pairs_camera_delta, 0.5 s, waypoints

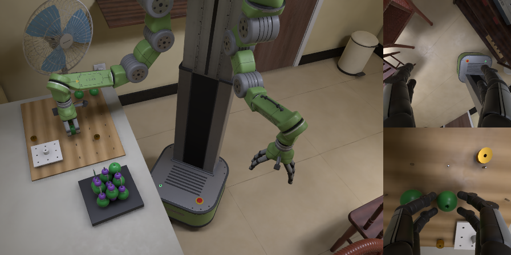R -526 2 1465, -8 67 74, 46 68 -57, 39, tips 18 -28 147, 18 28 146, -18 28 146, -18 -28 147. L 300 161 1249, -8 67 74, -93 -32 19, 126, tips 18 74 147, 18 -74 147, -18 -74 147, -18 74 147. Base. Camera 1993, 8 -67 -74

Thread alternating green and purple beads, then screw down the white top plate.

R: position x=-1 y=+7 z=+7 rotation rx=-0.1 ry=-0.1 rz=+0.2 grip=-25 thumb thumb_x=+0 thumb_y=+7 thumb_z=-1 index index_x=+0 index_y=-6 index_z=-1 middle middle_x=+0 middle_y=-6 middle_z=-1 ring ring_x=+0 ring_y=+8 ring_z=+0 | L: position x=+0 y=+0 z=+0 | base forward=+0 left=+0 turn_left=+0.0
